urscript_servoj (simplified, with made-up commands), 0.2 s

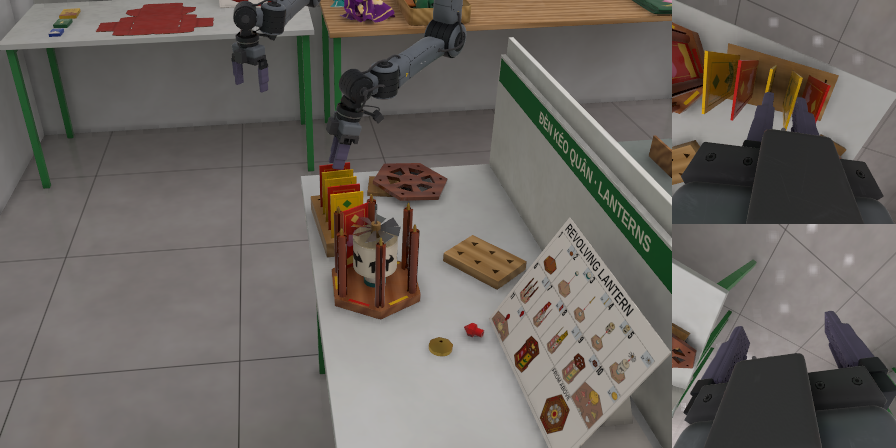R joints -23 17 -15 121 67 -100 -46, 260 -293 268, 0 0 -100, 0 -100 0, 94. L joints -9 -2 -1 98 -24 -75 -11, 418 168 211, 22 -14 -97, -57 -82 -1, 25. Torso joints 745. Base. Camera 1708 1228 1080, -65 -54 -54, -63 78 -2
right: servoj([-0.4028, 0.2940, -0.2625, 2.1082, 1.1635, -1.7419, -0.7981])
right: rq_move(0)
left: servoj([-0.1542, -0.0400, -0.0102, 1.7072, -0.4191, -1.3117, -0.1943])
left: rq_move(186)
set_torso([0.745])
set_base([0.000, 0.000, 0.0000])

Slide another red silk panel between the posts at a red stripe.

right: servoj([-0.4025, 0.2932, -0.2627, 2.1082, 1.1637, -1.7410, -0.7983])
left: servoj([-0.2052, -0.0171, -0.1081, 1.7393, -0.3955, -1.2997, -0.1797])
